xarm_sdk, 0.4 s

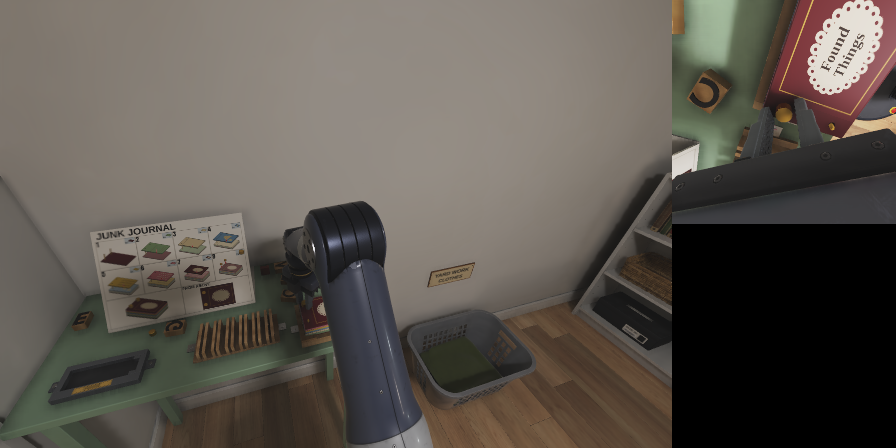R 574 -13 77, 0 0 -100, -86 -51 0, 27. Base. Camera 24 118 696, 78 -33 -53, -39 -92 0
arm.set_servo_cartesian([574.3, -13.2, 76.8, -179.8, -0.1, -59.3])
arm.set_gripper_position(206)
base.move(0.0, 0.0, 0.0)

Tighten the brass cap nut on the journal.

arm.set_servo_cartesian([574.0, -12.8, 76.3, -179.9, -0.5, -16.5])
arm.set_gripper_position(0)
base.move(0.0, -0.1, 0.0)
